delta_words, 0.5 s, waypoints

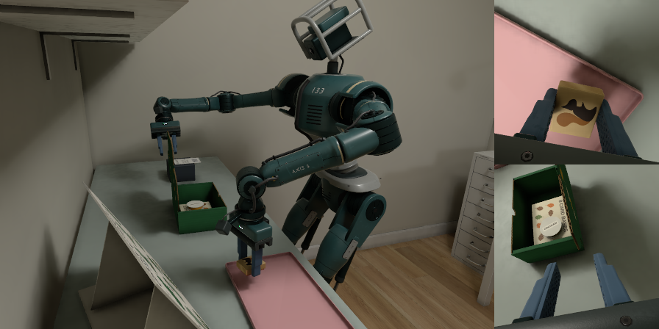R -292 352 1250, 22 71 -66, -96 4 -27, 40. L 13 474 701, 1 100 1, -56 -1 83, 44. Base. Camera 532, 0 30 95, 100 -2 0

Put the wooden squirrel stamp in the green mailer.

R away 1 L left 91 up 52 away 127 tipnear 1 cw 14 tipleft 1 close 8 B500500500
